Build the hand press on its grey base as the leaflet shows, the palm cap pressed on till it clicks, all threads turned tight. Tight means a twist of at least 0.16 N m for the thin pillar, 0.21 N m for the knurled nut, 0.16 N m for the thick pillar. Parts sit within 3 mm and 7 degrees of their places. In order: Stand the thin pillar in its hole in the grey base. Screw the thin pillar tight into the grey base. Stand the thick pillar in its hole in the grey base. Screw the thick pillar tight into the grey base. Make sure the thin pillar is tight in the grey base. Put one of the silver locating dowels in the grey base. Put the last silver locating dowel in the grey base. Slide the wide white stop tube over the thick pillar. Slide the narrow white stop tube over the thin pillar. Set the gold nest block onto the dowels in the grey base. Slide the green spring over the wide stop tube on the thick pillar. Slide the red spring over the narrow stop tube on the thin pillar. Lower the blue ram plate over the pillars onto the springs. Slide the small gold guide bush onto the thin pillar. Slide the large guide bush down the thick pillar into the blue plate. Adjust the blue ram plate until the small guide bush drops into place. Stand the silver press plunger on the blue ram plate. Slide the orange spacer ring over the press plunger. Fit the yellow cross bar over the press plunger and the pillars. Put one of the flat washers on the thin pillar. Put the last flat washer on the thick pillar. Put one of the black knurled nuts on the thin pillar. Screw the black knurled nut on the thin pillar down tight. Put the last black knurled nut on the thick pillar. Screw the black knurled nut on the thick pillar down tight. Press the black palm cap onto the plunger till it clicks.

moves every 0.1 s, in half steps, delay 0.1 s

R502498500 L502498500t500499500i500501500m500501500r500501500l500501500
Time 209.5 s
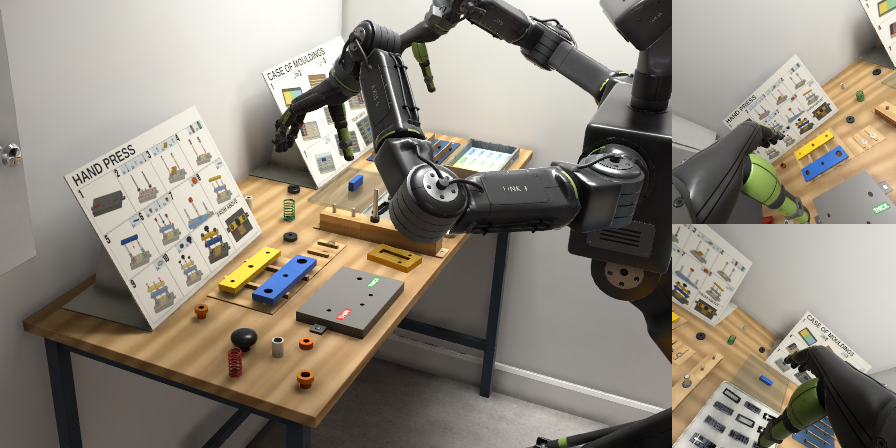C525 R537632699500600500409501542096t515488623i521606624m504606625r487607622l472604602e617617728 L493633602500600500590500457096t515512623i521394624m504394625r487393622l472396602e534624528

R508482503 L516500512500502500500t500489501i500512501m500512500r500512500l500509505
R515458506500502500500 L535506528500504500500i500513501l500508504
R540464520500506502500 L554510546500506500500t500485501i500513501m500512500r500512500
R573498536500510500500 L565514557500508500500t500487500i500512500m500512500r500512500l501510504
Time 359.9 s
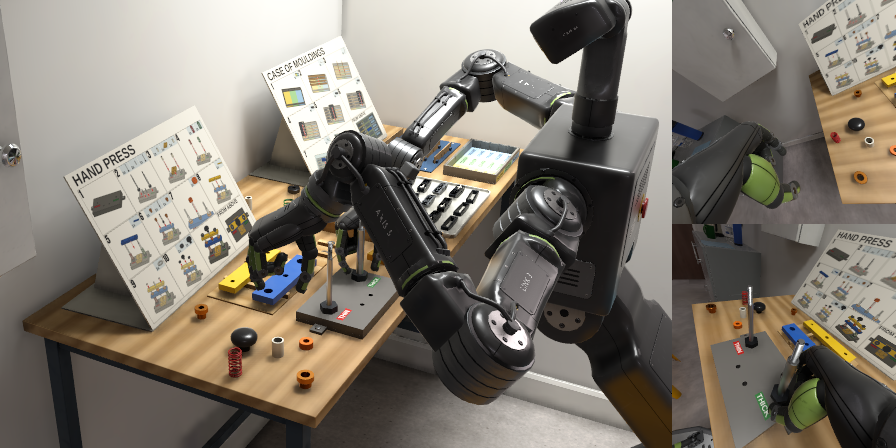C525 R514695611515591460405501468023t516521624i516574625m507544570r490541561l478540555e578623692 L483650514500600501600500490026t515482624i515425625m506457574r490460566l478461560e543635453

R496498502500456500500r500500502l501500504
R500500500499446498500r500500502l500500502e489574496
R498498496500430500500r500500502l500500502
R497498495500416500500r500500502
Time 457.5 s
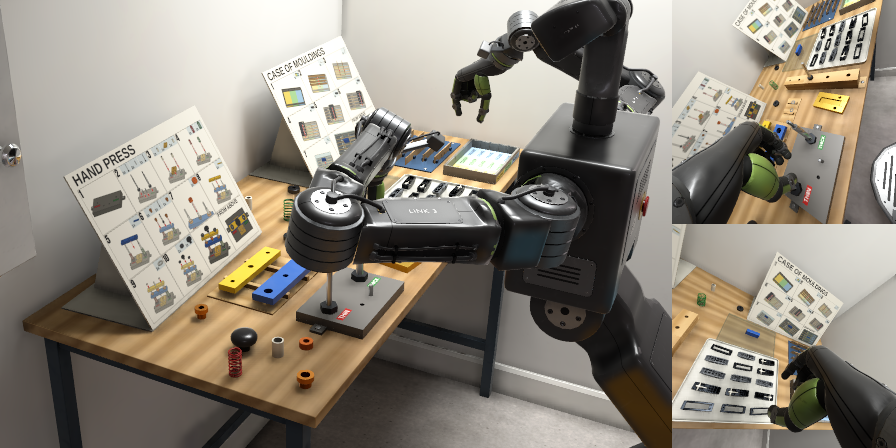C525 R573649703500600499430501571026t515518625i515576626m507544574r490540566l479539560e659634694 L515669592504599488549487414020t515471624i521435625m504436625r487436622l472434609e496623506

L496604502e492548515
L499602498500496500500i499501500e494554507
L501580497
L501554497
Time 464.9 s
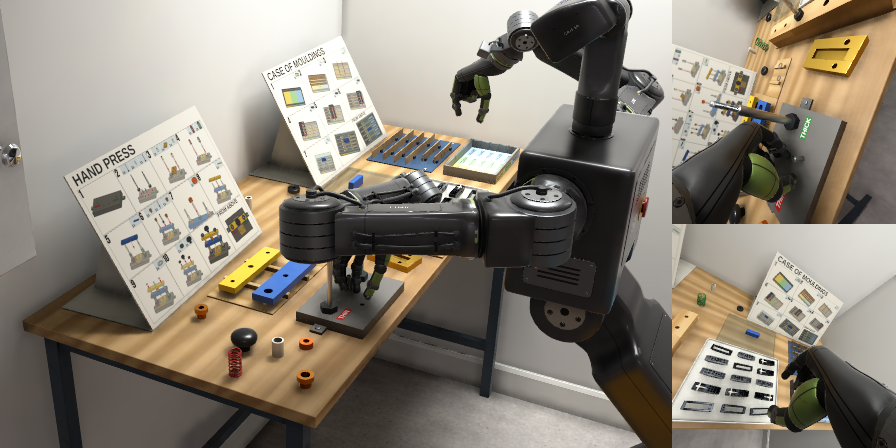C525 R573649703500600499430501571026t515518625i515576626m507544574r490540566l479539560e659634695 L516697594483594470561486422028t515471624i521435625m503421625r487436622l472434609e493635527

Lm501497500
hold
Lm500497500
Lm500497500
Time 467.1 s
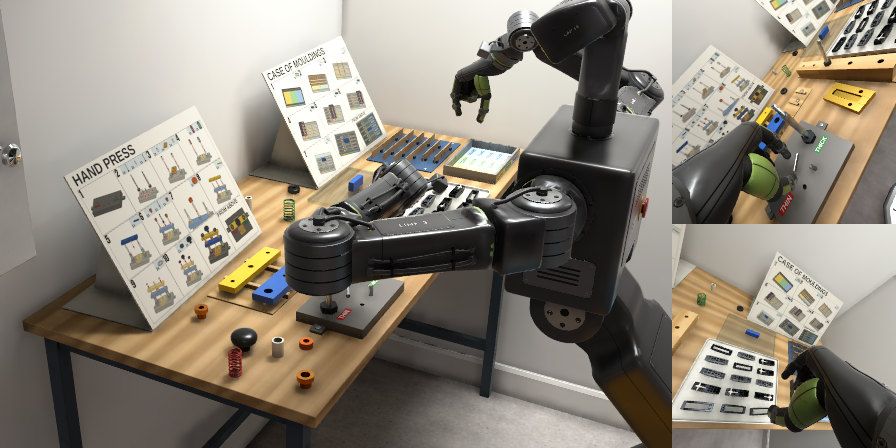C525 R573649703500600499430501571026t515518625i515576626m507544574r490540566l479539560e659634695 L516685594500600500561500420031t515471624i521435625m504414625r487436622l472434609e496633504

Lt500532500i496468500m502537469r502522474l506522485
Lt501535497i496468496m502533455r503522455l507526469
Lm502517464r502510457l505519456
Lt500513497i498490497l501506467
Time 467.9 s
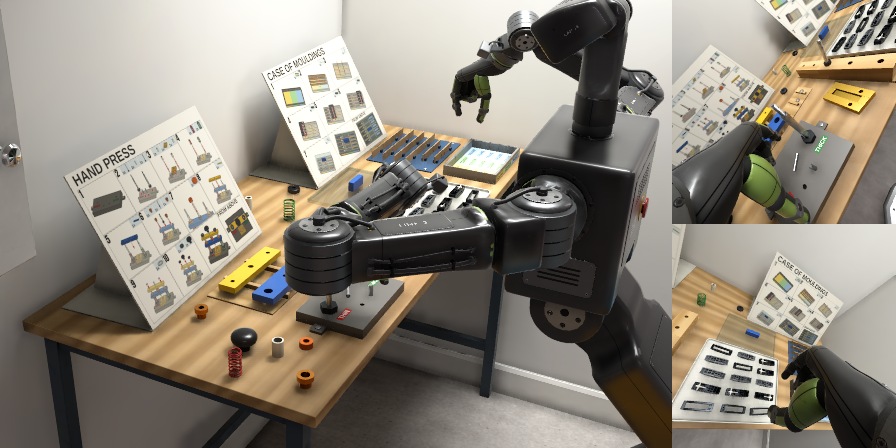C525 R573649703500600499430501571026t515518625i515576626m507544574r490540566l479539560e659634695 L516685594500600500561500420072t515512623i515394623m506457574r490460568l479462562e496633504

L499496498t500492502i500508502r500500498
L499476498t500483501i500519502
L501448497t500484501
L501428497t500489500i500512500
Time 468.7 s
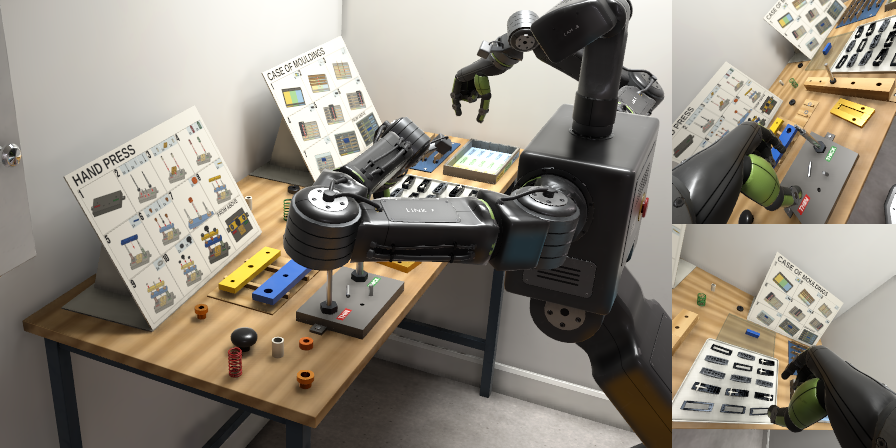C525 R573649703500600499430501571026t515518625i515576626m507544574r490540566l479539560e659634695 L515663594499600500557501418028t515484625i515424625m506457574r490460566l479461559e498621503

L494468501498540501500t500491500i500512500
L494484501499550503500t500491500i500505500
L494492501499556503500t500495500i500503500
L496496500500560504500t500497499i500506499m500500499r500499499l500500499
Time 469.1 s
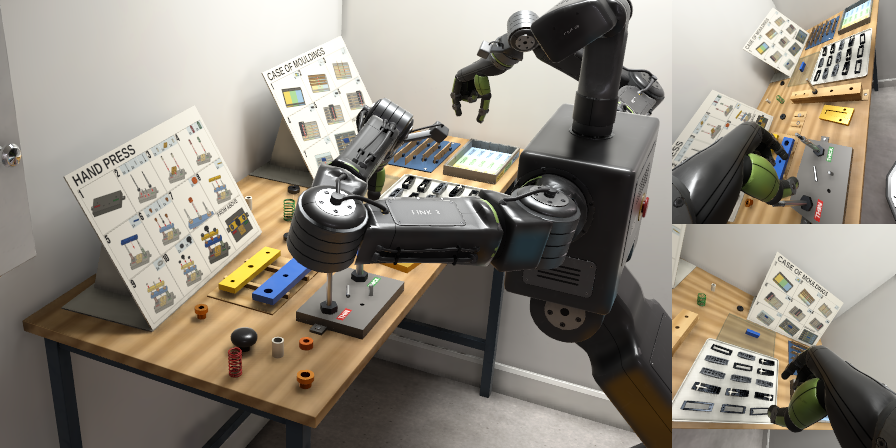C525 R573649703500600499430501571026t515518625i515576626m507544574r490540566l479539560e659634695 L514659594497600499525500403014t515474625i515433626m506457574r490460566l479461559e499622498

L496498500500560504500t500497500i500503500m500499500r500499500l500501500
L496498500500560504500t500497499i500503499l500501500
L496498500500560504500t500498500i500499500r500500501l500500501e497510504
L496498500502560504500m500500501
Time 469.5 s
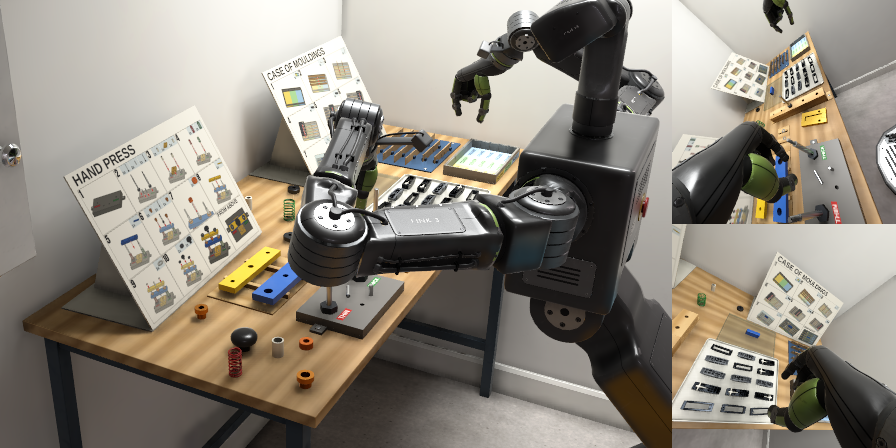C525 R573649703500600499430501571026t515518625i515576626m507544574r490540566l479539560e659634694 L513659595494600501481500402009t515471624i516437625m506456574r490459566l479461559e499625498

L496498500503560505500
L495500498503560505500
L495500498502560504500
L494498501504560503500
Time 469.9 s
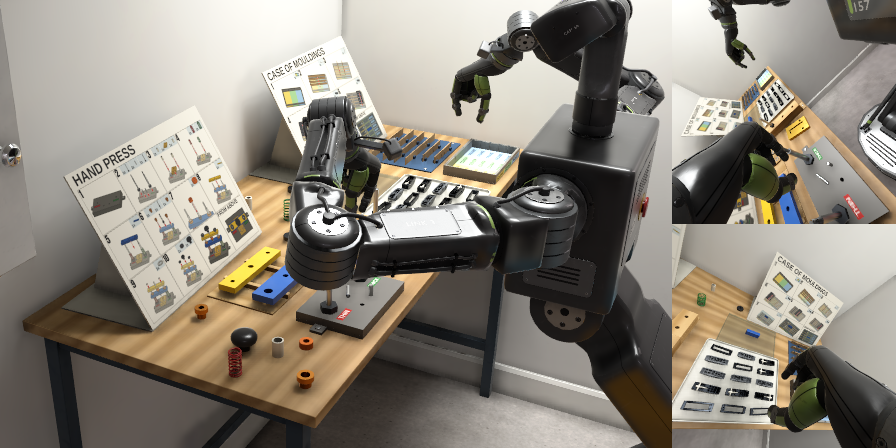C525 R573649703500600499430501571026t515518625i515576626m507544574r490540566l479539560e659634694 L512659595492600506441500419010t515471624i516436625m506456574r490460566l478461560e497629502

L494500501504560505500
L496500500504560503500e488508539
L496500500504560503500
L496500500504560503500
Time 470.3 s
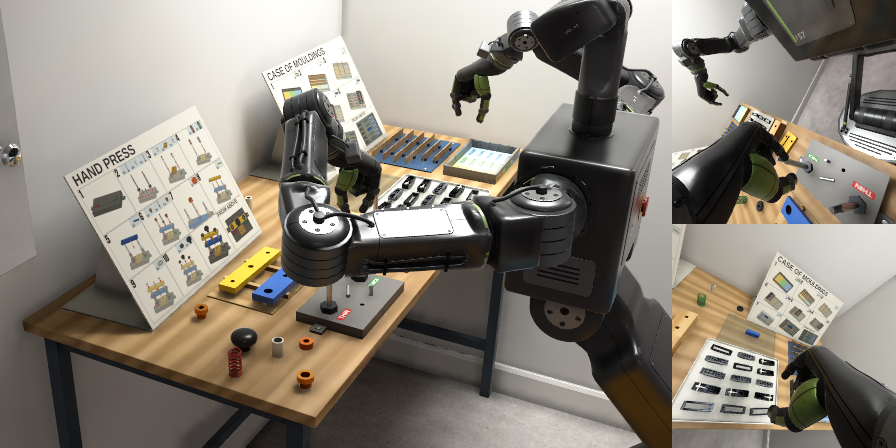C525 R573648703500600499430501571026t515518625i515576626m507544574r490540566l479539560e659634694 L511659596494599512412501452010t515471624i516436625m506456574r490460566l478461560e495632511

L495502498504560503500
L495502498505560502500
L497508499505556502500e496502542
L496546500503536501500
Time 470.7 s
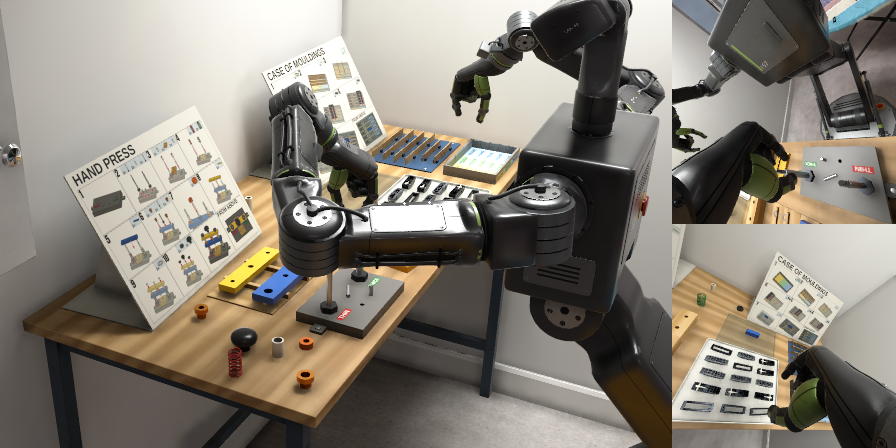C525 R573649703500600499430501571026t515518625i515576626m507544574r490540566l479539560e659634694 L510660597500598517400501494010t515471624i516436625m506456574r490460566l478461560e494633521

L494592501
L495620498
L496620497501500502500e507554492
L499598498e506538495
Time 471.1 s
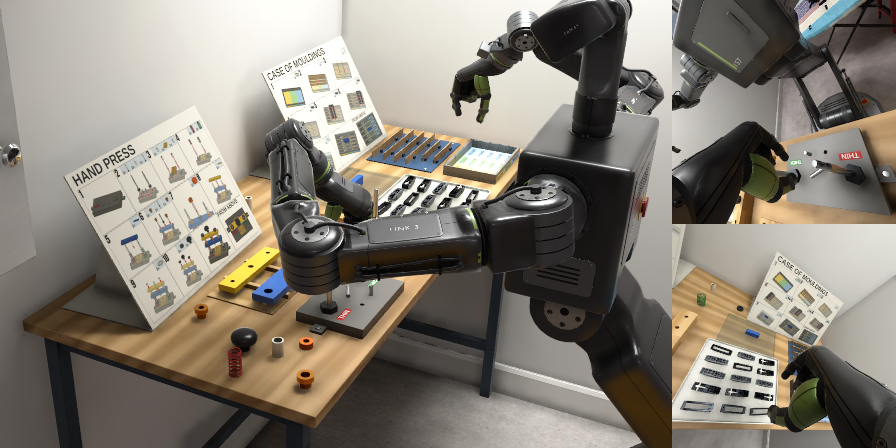C525 R572649703500600499430501571026t515518625i515576626m507544574r490540566l479539560e659634695 L509683597501599517400501500010t515471624i516436625m506456574r490460566l478461560e495644520

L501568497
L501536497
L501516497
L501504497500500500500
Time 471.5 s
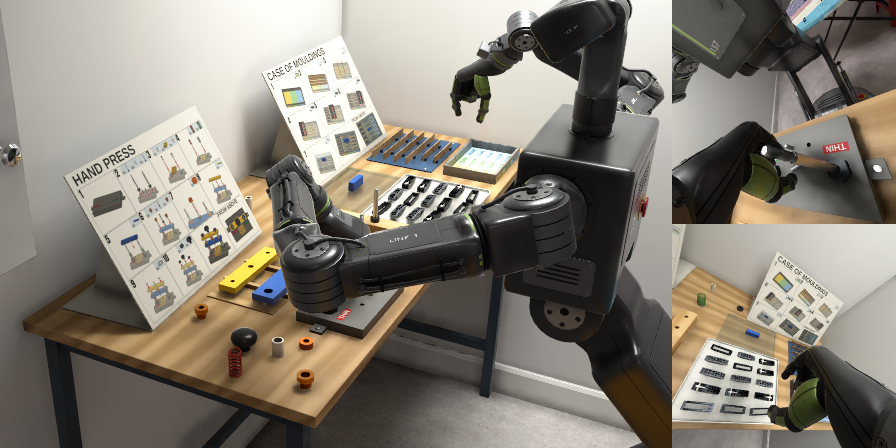C525 R573649703500600499430501571026t515518625i515576626m507544574r490540566l479539560e659634694 L509693597500598517400500500010t515471624i516436625m506456574r490460566l478461560e495649520

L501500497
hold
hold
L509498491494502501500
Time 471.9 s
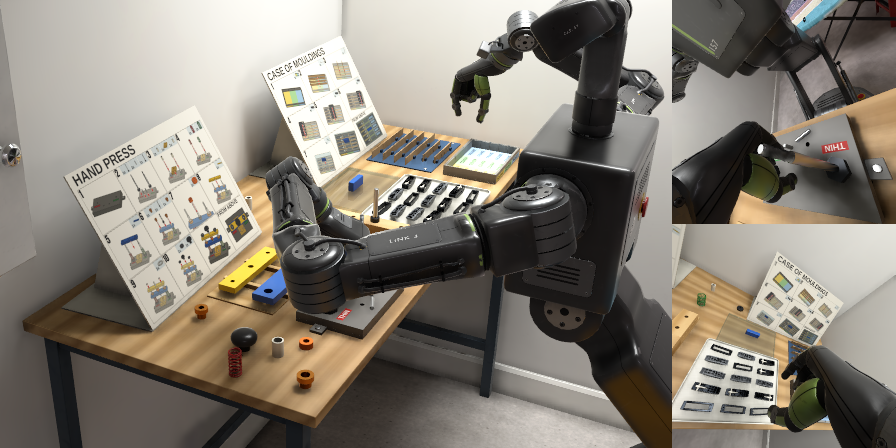C525 R573649703500600499430501571026t515518625i515576626m507544574r490540566l479539560e659634695 L509693597500599517400500500010t515471624i516436625m506456574r490460566l478461560e495649520

L516498483485506501500
L523502478479508501500
L526506476476508500500
L518510482483506501500
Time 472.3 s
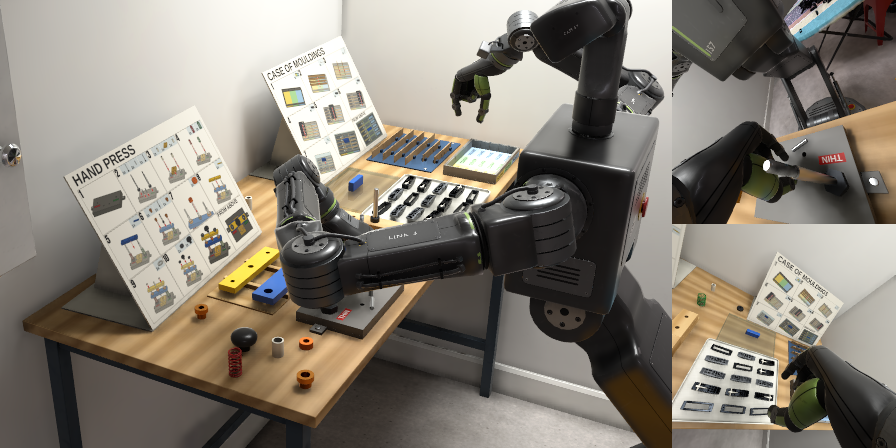C525 R573649703500600499430501571026t515518625i515576626m507544574r490540566l479539560e659634695 L513694593500600503400500505010t515471624i516436625m506456574r490460566l478461560e495648523

L509514491
L503512496
hold
hold
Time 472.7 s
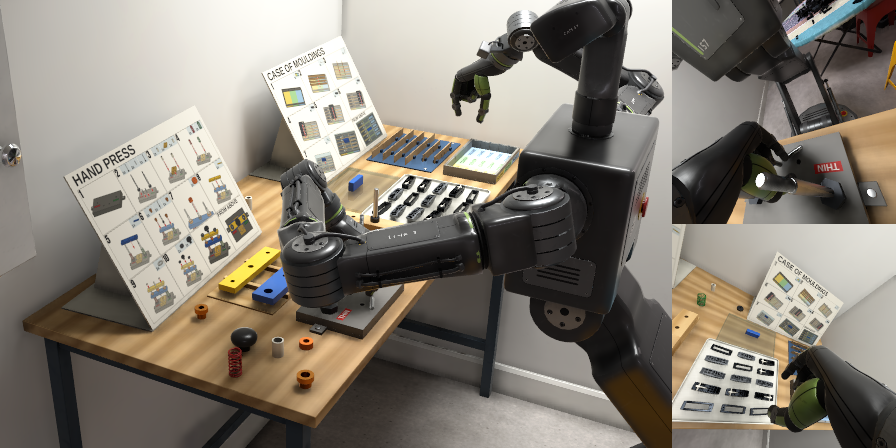C525 R573649703500600499430501571026t515518625i515576626m507544574r490540566l479539560e659634695 L514696592500600500400500507010t515471624i516436625m506456574r490460566l478461560e495649523

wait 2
L501490497
L505482496
L515484489500498500500
L523492483
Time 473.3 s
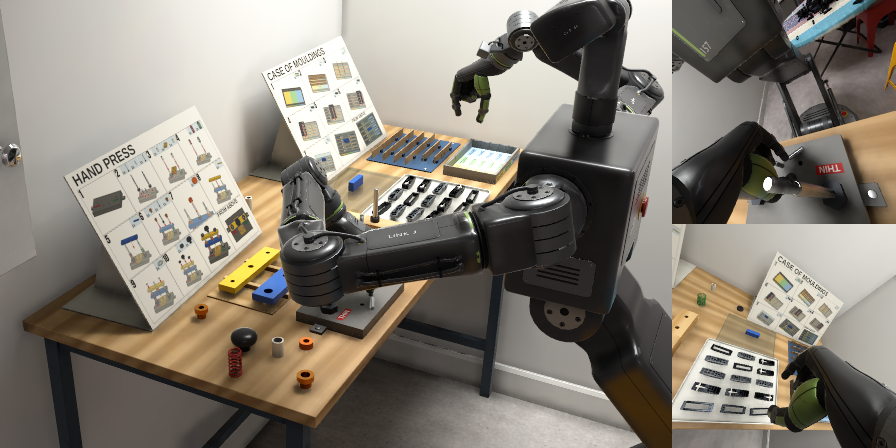C525 R573649703500600499430501571026t515518625i515576626m507544574r490540566l479539560e659634695 L515694591500600500400500506010t515471624i516436625m506456574r490460566l478461560e495648522

L526502481
L523510483500498500500
L513516490e501502488
L505518496
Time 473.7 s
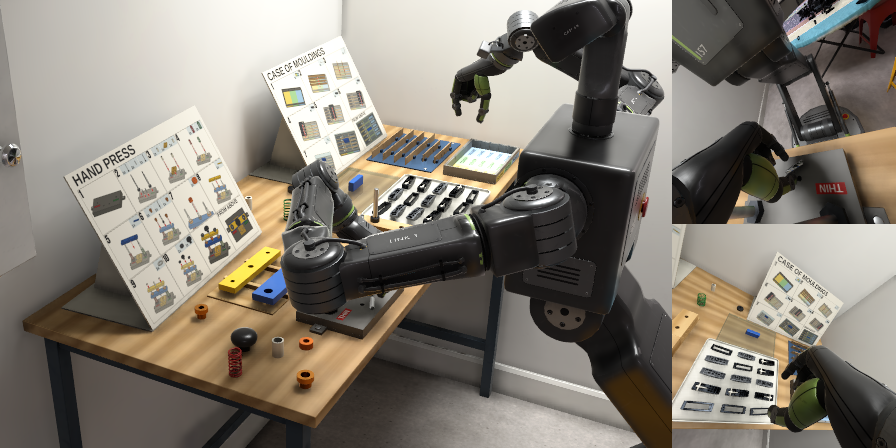C525 R573649703500600499430501571026t515518625i515576626m507544574r490540566l479539560e659634695 L520696588500600500400500505010t515471624i516436625m506456574r490460566l478461560e496649519

L501510497
hold
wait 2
L499502498
L499506498499500498500
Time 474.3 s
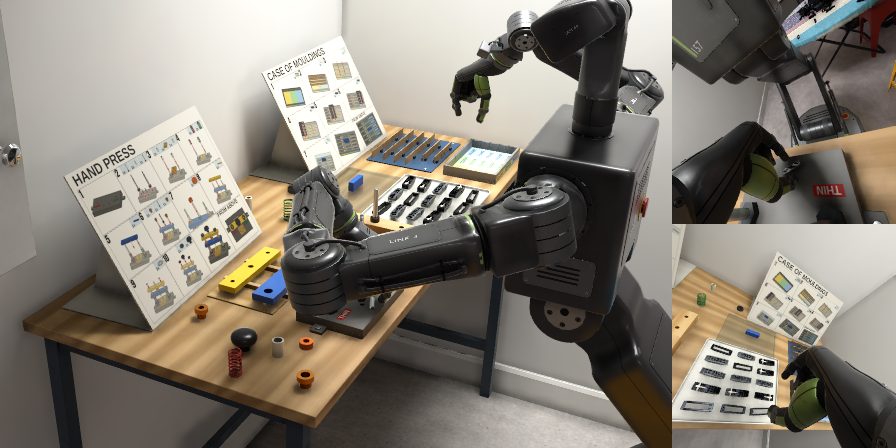C525 R573649703500600499430501571026t515518625i515576626m507544574r490540566l479539560e659634695 L520697588500600500400500505010t515471624i516436625m506456574r490460566l478461560e496649519

L499508498
L501508497
hold
L501498497t500497500i500502500m500500499r500500499l500500499
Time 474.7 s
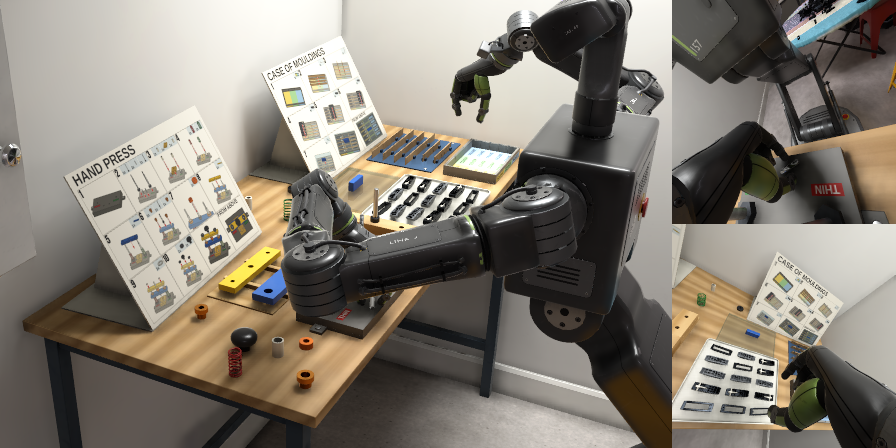C525 R573649703500600499430501571026t515518625i515576626m507544574r490540566l479539560e659634695 L520699588501600500400501505010t515471624i516436625m506456574r490460566l478461560e496650519

Lt500494499i500504499m500500497r500500497l501500497
Li500505499
Lt500496499i500504499m500500497r500500497
Lm500500497r500500497l500500497
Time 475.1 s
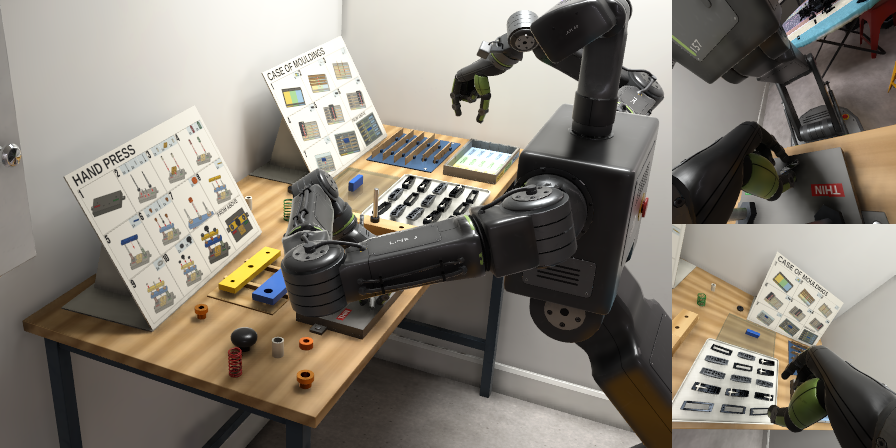C525 R573649703500600499430501571026t515518625i515576626m507544574r490540566l479539560e659634695 L520699588501600500400501505003t515466623i516440624m506456572r490460564l479461557e496650519

Lm500500497
Lt500500501i500500501m500500504r500500504l500500503
Lt500499501
Li500501501
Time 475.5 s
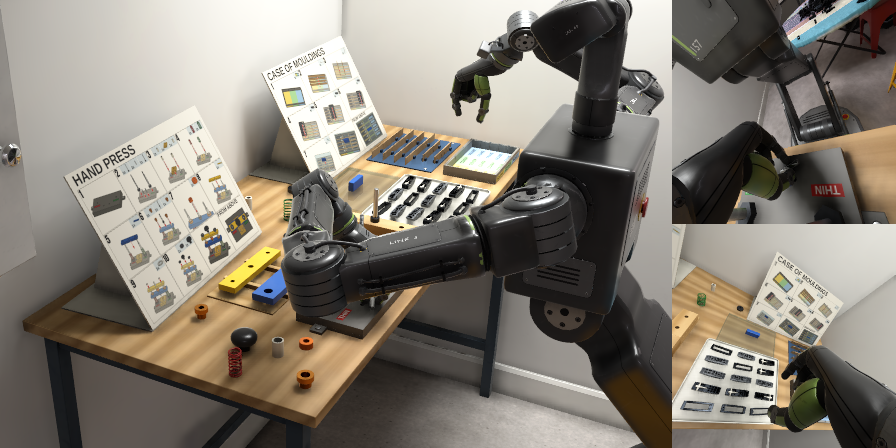C525 R573649703500600499430501571026t515518625i515576626m507544574r490540566l479539560e659634695 L520699588501600500400501505001t515465624i516441625m506457572r491460564l479461557e496650519

Lt499497501i500503501
Lt499496500i500504500
Lt500496500i501505500
L499500498t500495500i501506500
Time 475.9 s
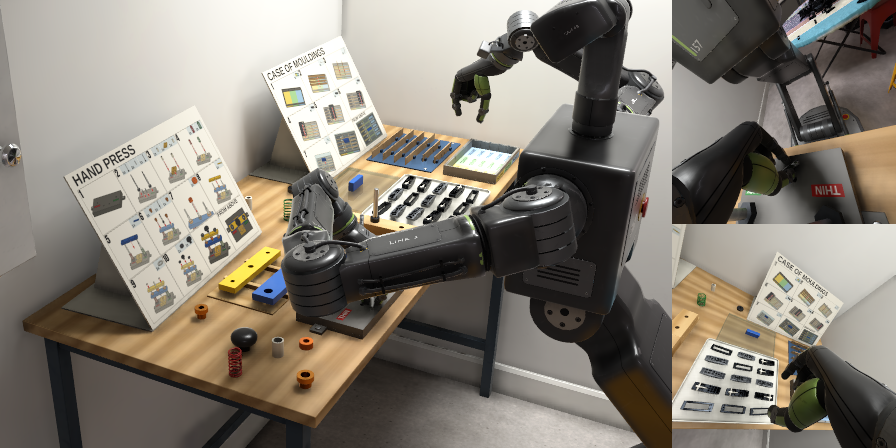C525 R573649703500600499430501571026t515518625i515576626m507544574r490540566l479539560e659634695 L520698588501600500400501505000t515462625i516443626m506456574r491460566l479461559e496650519

Lt501497499i501504499r500500499
Lt501493498i501508497m500500497r499500497l500500498
Lt501493497
Lt500491497i501509497m500500497r500500497l501500497
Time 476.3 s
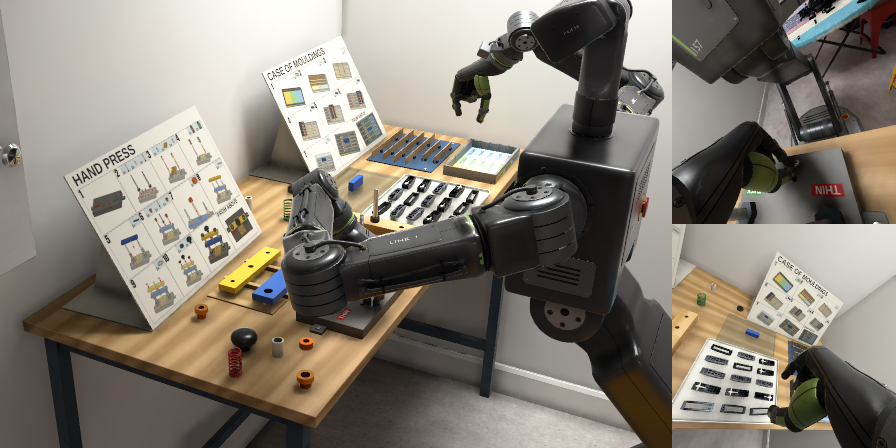C525 R573649703500600499430501571026t515518625i515576626m507544574r490540566l479539560e659634695 L520698588501600500400501505000t515461625i516445626m506456573r490460565l479461558e496650519

Lm500500497r500500497
Lt501491498m500500497l501499498
Lm500500497r500500497l500500498
hold
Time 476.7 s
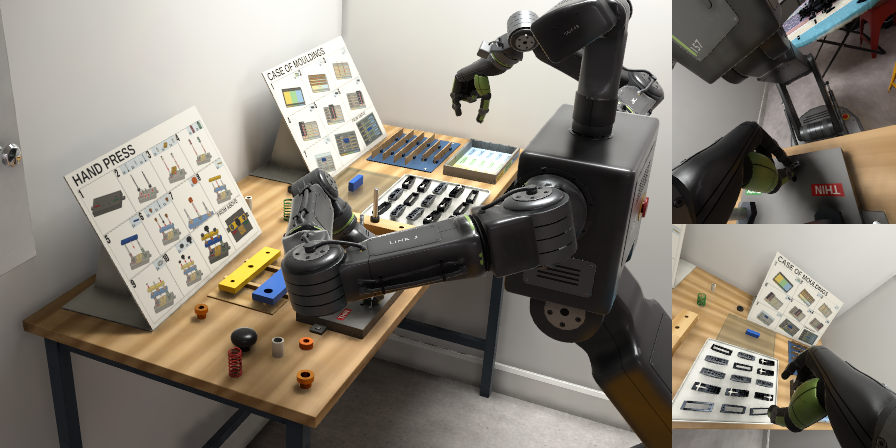C525 R573649703500600499430501571026t515518625i515576626m507544574r490540566l479539560e659634695 L520698588501600500400501505000t515461625i516446626m506456569r490460562l479460556e496650519

Lm500500497r500500497l500500498
hold
hold
L501498497t501492497m500499498r500499499l500499499
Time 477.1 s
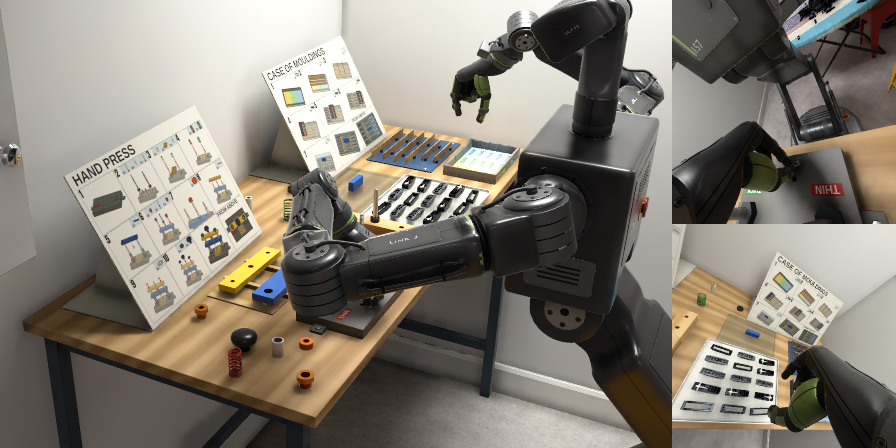C525 R573649703500600499430501571026t515518625i515576626m507544574r490540566l479539560e659634695 L520698588501600500400501505000t515460625i516446626m506456566r490460559l479460553e496650519

L501496497
L499492498
L499490498r500499499l500499499
L501488497
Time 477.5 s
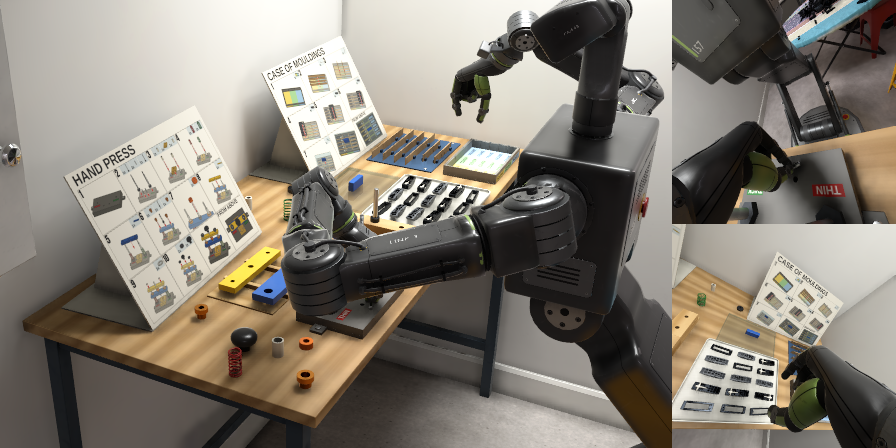C525 R573649703500600499430501571026t515518625i515576626m507544574r490540566l479539560e659634695 L520697588501600500400501505000t515457624i517448625m506455564r490459558l478459553e496649519

L501488497r499499499
hold
hold
hold
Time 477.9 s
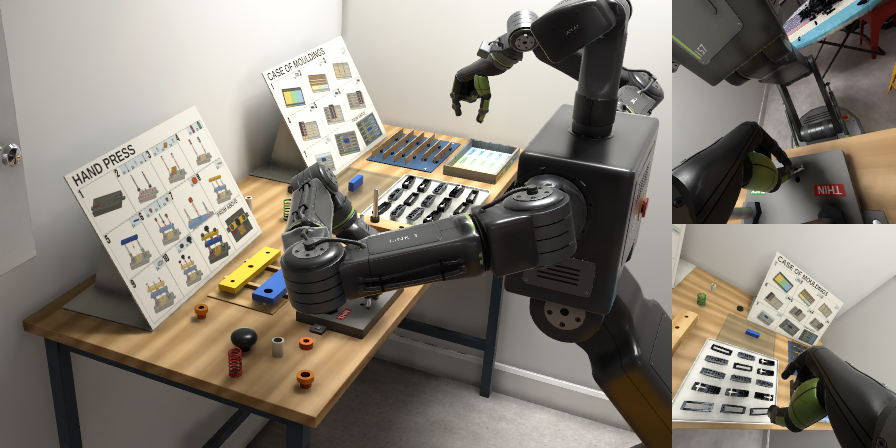C525 R573649703500600499430501571026t515518625i515576626m507544574r490540566l479539560e659634695 L520696588501600500400501505000t515458624i517448625m506455564r490458557l478459552e495649519

hold
L502466499t501496498i501505498m500500501r500500501l500500501
L503438496504500500500t501502500i500498500m500500502r500500502l500500502
L500440491524500500500t501510500i499491500m500501507r501501506l501502505
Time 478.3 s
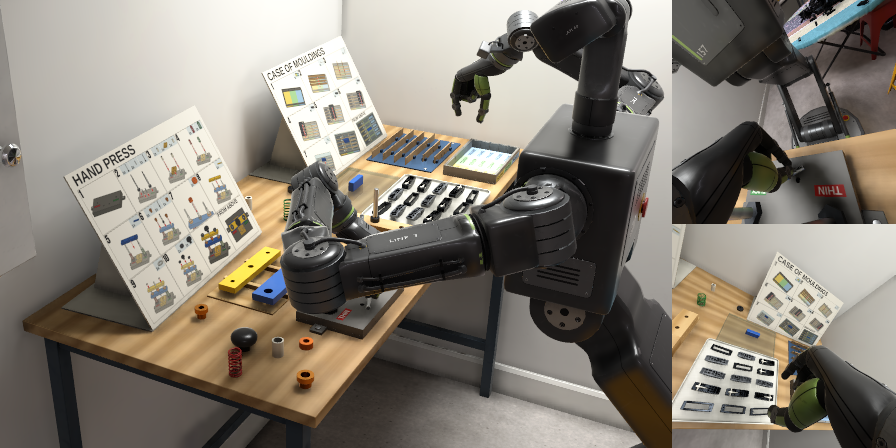C525 R573649703500600499430501571026t515518625i515576626m507544574r490540566l479539560e659634695 L520691588501600500400501505000t515459624i517448625m506455565r490458558l478459552e495646519

L499464483547500497500t500512501i498488501m500501508r500501505l501502506
L497486479563500497500r500501503l501502505e528518391
L497500479570500498500i499495500m500501503r500500502e542524383
L498506481574502498500m500500502r500500502
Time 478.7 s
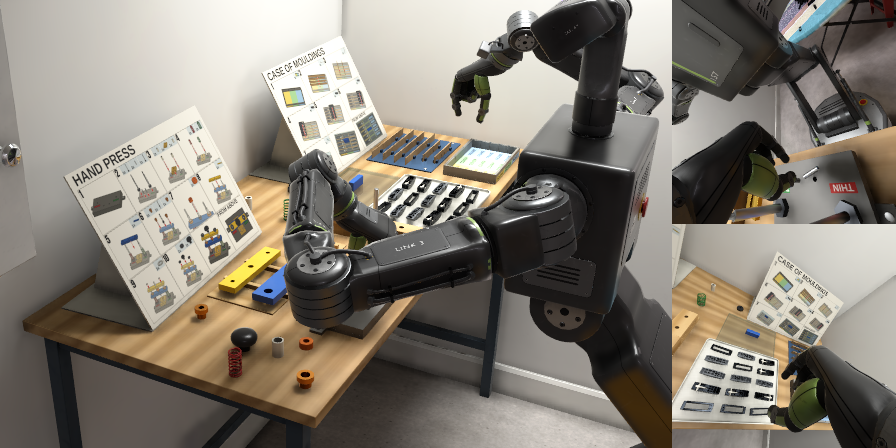C525 R573649703500600499430501571026t515518625i515576626m507544574r490540566l479539560e659634695 L519685586502594535400500505009t515470624i515437626m507456573r490459563l479461558e501649498

L499510483573502496500r500500502l500500501
L498524486564502496500r500500502
L497538488552500497500
L497548493530500499500
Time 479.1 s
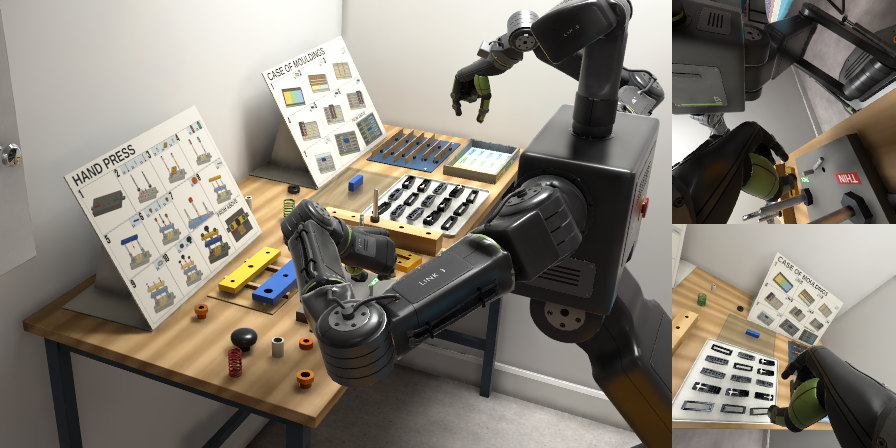C525 R573648703500600499430501571026t515518625i515576626m507544574r490540566l479539560e659634695 L519687585504565576400500506010t515471625i515436625m507456575r490459565l478461560e513656480

L498550496
L500534500
L500516500
hold
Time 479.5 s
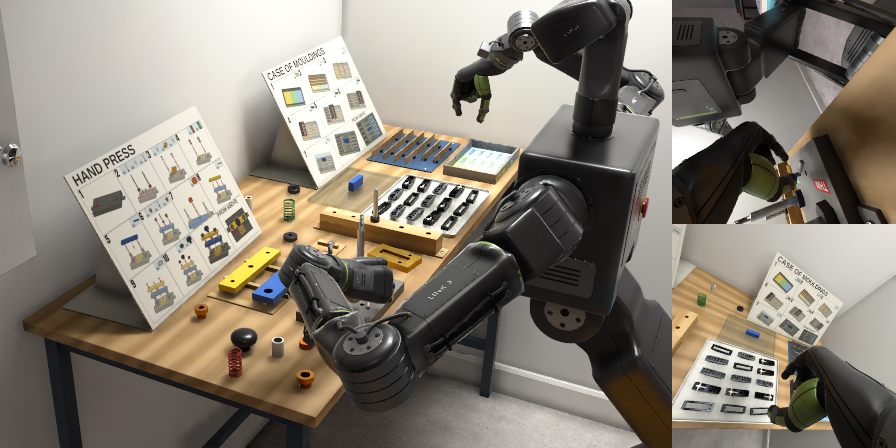C525 R573649703500600499430501571026t515518625i515576626m507544574r490540566l479539560e659634695 L519696584505558581400500506010t515471625i515436625m507456575r490459566l478461560e515659479

hold
hold
L499500498
L496504495500502500500
L495506494500504500500
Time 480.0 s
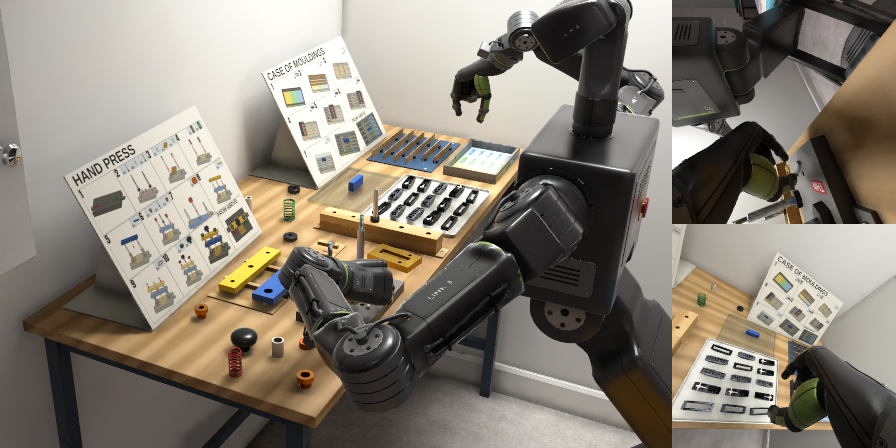C525 R573649703500600499430501571026t515518625i515576626m507544574r490540566l479539560e659634695 L519696584505558581400500506010t515471625i515436625m507456575r490459566l478461560e515660479

L495508494500504500500
L496508495
L496510497498502501500
L499510498
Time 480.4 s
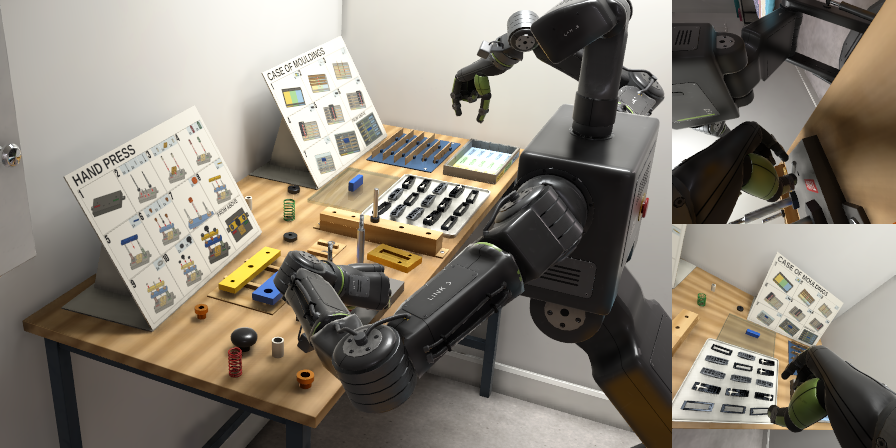C525 R573649703500600499430501571026t515518625i515576626m507544574r490540566l479539560e659634695 L518698583506559581400500508010t515471625i515436625m507456575r490459566l478461560e515660480

L499508498
L501506497
L499506498
L499498498
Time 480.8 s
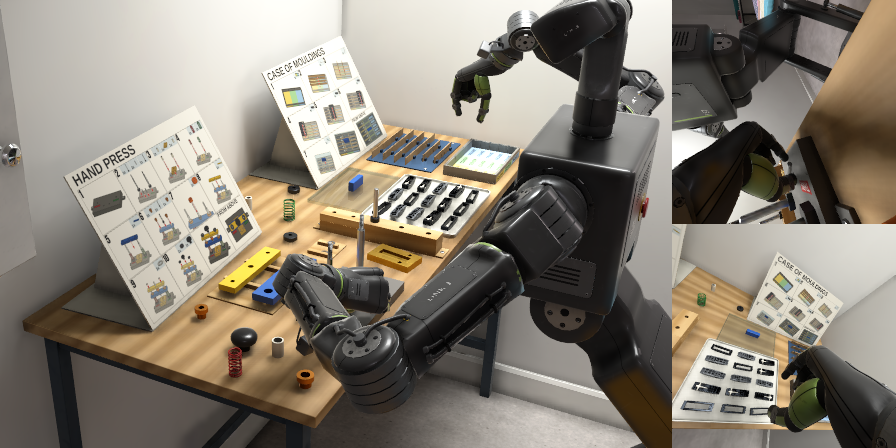C525 R573649703500600499430501571026t515518625i515576626m507544574r490540566l479539560e659634695 L518699583507559581400500509010t514471625i515436625m507456575r490459566l478461560e515661480

hold
hold
L500500500
hold
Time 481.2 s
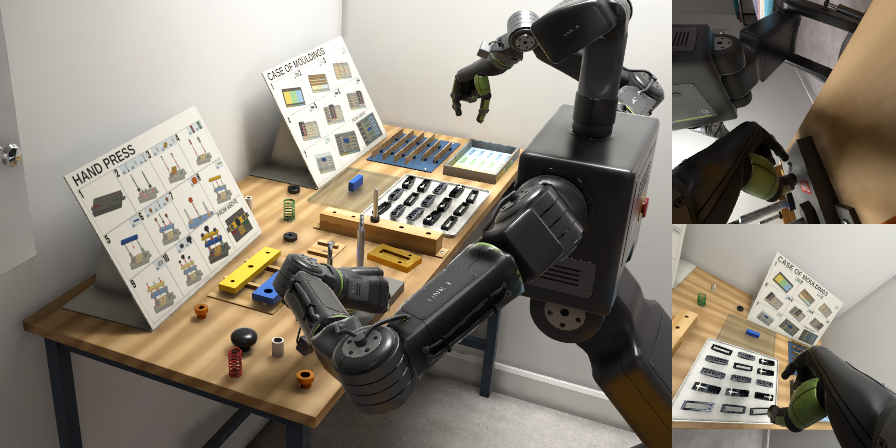C525 R573649703500600499430501571026t515518625i515576626m507544574r490540566l479539560e659634695 L518699583507559580400500509010t514471625i515436625m507456575r490459566l478461560e515661480

hold
Lt501494500i501504501
Li501504500
Lt501494500i501505500
Lt500495500i501507500
Lt500495500
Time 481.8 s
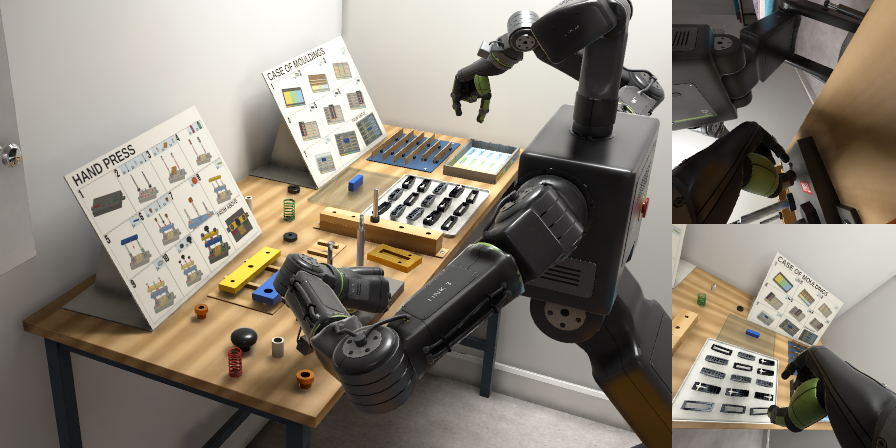C525 R573649703500600499430501571026t515518625i515576626m507544574r490540566l479539560e659634695 L518699583507559580400500509003t515465625i516439626m507456575r490459566l478461560e515661480

Lt500495500i501507500
Lt500495500i501508499
Lt500498499i501506498
Lt501494497i502510496m500500498r500500498l500500498
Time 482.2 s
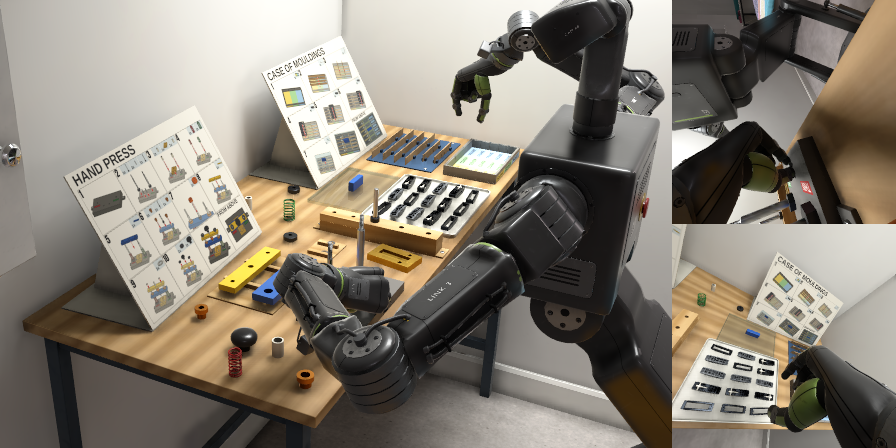C525 R573649703500600499430501571026t515518625i515576626m507544574r490540566l479539560e659634695 L518699583507559580400500509000t515462625i516443627m507456575r490459566l478461560e515661480

L499500498t501493497m500500497r500500497l501500497
Lt501492498i502509498m500500497
Li501508498m500500497r500500497l501499497
hold
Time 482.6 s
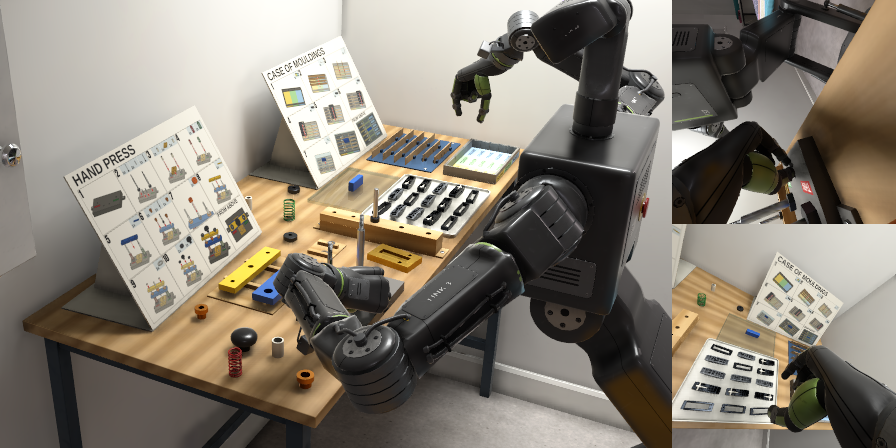C525 R573649703500600499430501571026t515518625i515576626m507544574r490540566l479539560e659634695 L518699583507559580400500509000t515461625i516445626m507456572r490459563l479461557e515661480

Lm500500497r500500497l500499498
hold
Lm500500497r500499498l500499498
hold
hold
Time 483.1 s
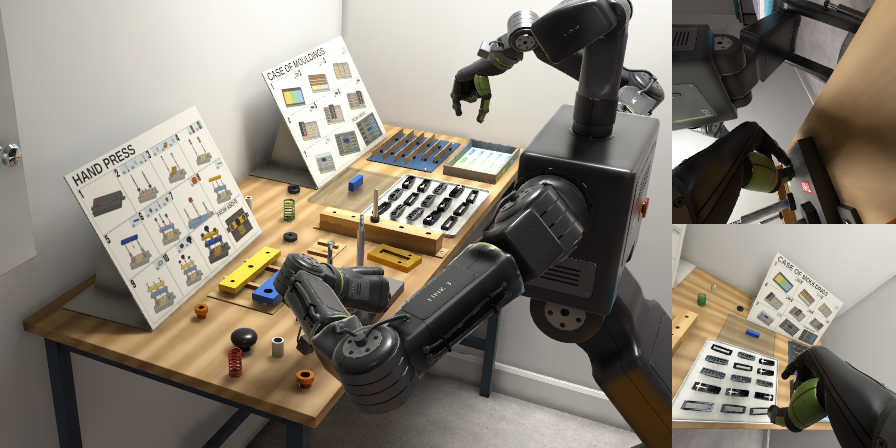C525 R573649703500600499430501571026t515518625i515576626m507544574r490540566l479539560e659634695 L518699583507559580400500509000t515461625i516445626m507456567r490459559l479459554e515661480

L500498500
L500496500
L500494500
L499490498t502494498i501506498l500500501
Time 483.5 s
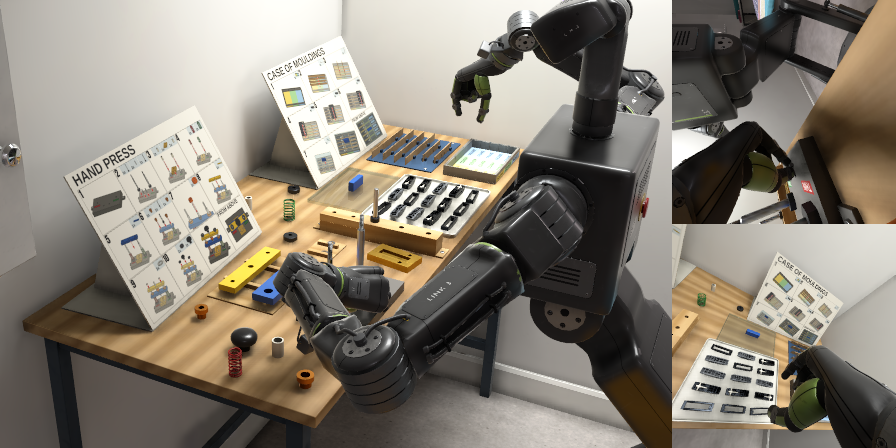C525 R573649703500600499430501571026t515518625i515576626m507544574r490540566l479539560e659634695 L518698583507559580400500509000t515460625i516446626m507456567r490458559l479459553e515660480

L499488498r500500501
L499488498t501498499i501504499m500500501l500501501
L500488500
L500490500
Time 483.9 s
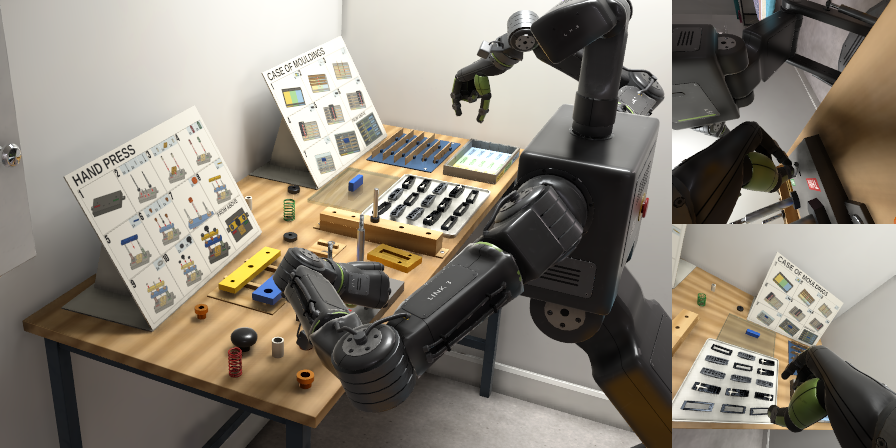C525 R573649703500600499430501571026t515518625i515576626m507544574r490540566l479539560e659634695 L518696583507559580400500509000t515459624i517448626m507456567r490459560l478460554e515660480

Lt500497499
hold
L499498498t500496499i500505498
Lt501495499
L499492498t501496499
L499466498i501504499
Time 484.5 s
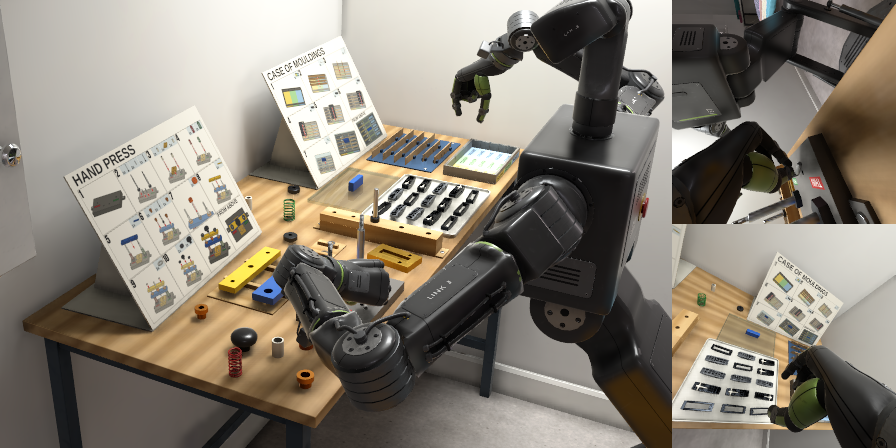C525 R573649703500600499430501571026t515518625i515576626m507544574r490540566l479539560e659634695 L518696583507559580400500509000t515459624i517448625m507456568r490458560l478460554e515659480

L497438495499496498500
L491436486494474496500
L483450477487450495500
L476464469481434493500
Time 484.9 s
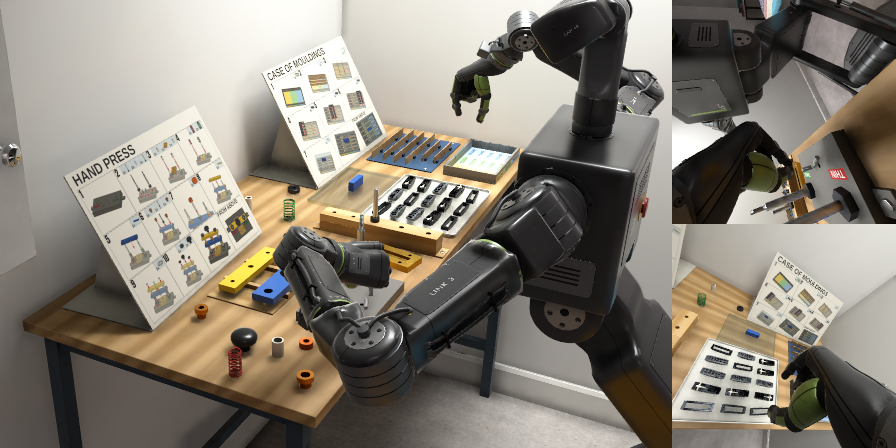C525 R573649703500600499430501571026t515518625i515576626m507544574r490540566l479539560e659634695 L516685581497562578400501496000t515459624i517448626m507456568r490458560l478460554e517652473

L473474466479428492500
L472478469479426492500t500497499
L470480470480426492500i500504499
L468480471485426487500
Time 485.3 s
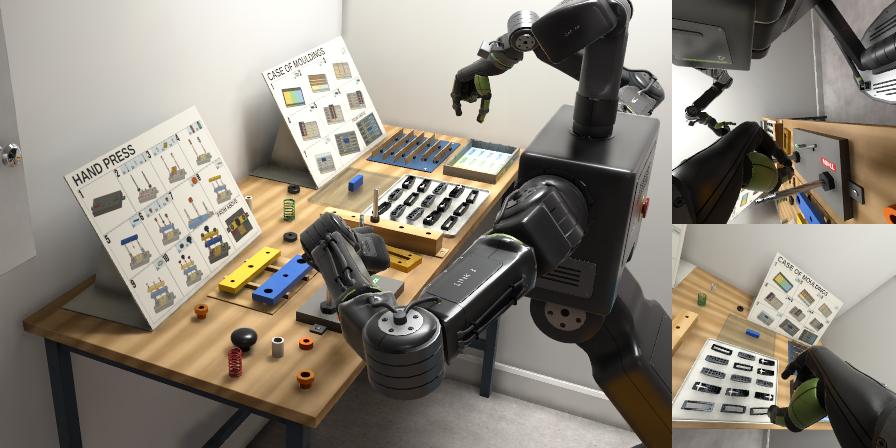C525 R573648703500600499430501571026t515518625i515576626m507544574r490540566l479539560e659634695 L509680574464574557416501445000t515460624i517448626m507456568r490458560l478460554e525641463

L466478470487426482500
L464478471490426478500
L464480471490426478500
L462480472492426479500i501503499
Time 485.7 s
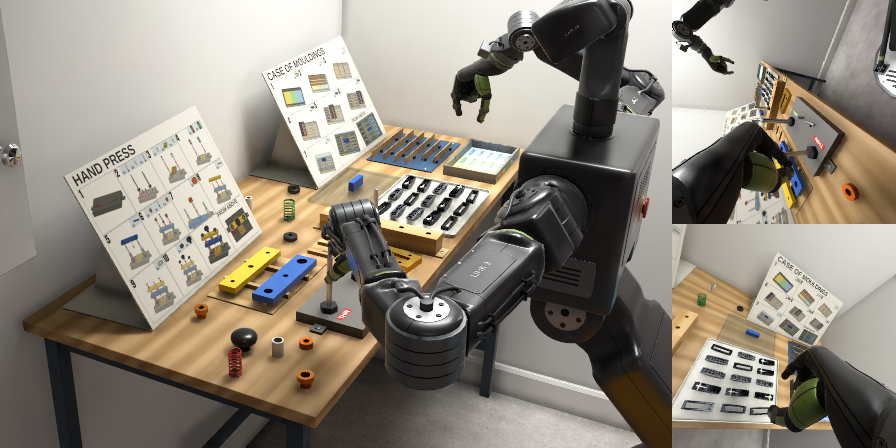C525 R573648703500600499430500571026t515518625i515576626m507544574r490540566l479539560e659634695 L501676567452584526456502410000t514460624i517449626m507456568r490458560l478460554e528637461

L459478471494424478500
L459478471499424479500
L460480468503426479500m500500501r500500501l501500501
L460480466507426477500i500501500m500500502r500501502e488494508
